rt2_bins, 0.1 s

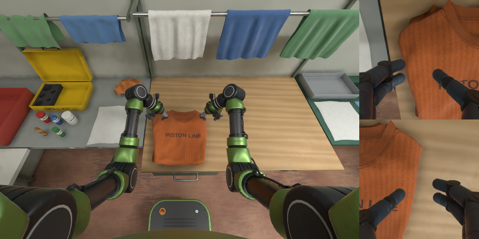R 586 -171 942, 14 -1 -99, 17 -98 3, 40, tips 0 -29 146, 12 28 147, -12 28 147. L 587 123 942, 14 2 -99, -17 -98 -4, 39, tips 0 29 146, 12 -28 146, -12 -28 147. Base. Head 0 58. Camera 104 0 1699, 53 0 -85, 0 -100 0

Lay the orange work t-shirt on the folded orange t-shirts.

0 135 128 126 129 131 122 174 128 128 128 128 128 128 128 128 128 135 126 126 127 131 134 175 128 128 128 128 128 128 128 128 128 128 128 128 128 128
